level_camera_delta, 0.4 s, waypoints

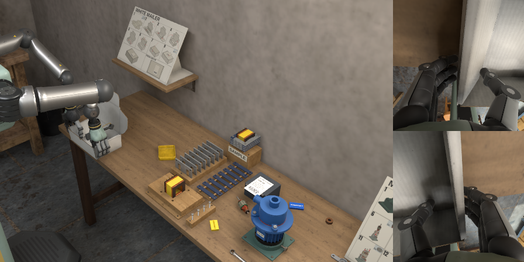R -456 1333 1673, 11 99 -11, 69 -16 -71, 48, tips 0 -58 144, 23 7 146, 0 8 146, -23 8 147. L -623 1326 1842, 2 100 -2, 70 -3 -71, 44, tips 0 52 142, 23 -10 147, 0 -10 146, -23 -10 147. Base. Camera 2160, 1 58 81, 100 -2 0

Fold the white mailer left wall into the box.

R502506496497500499485t500509505i500499500m500500500r500500500 L500501500500500500508t500504503i500500500m500500501r500500500 B500500500
